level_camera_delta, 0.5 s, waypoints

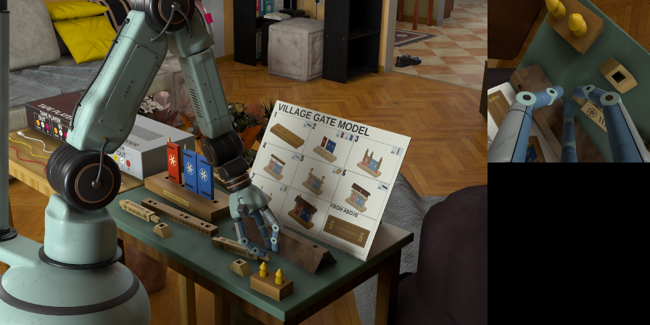R 47 772 1364, 41 87 -27, -73 48 48, 20, tips 0 -18 147, 16 9 146, -15 9 146. Base. Camera 812, 0 38 92, 100 1 0

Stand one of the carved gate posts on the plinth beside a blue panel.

R502522502500500500500t500499499i500500500m500500500 B500500500
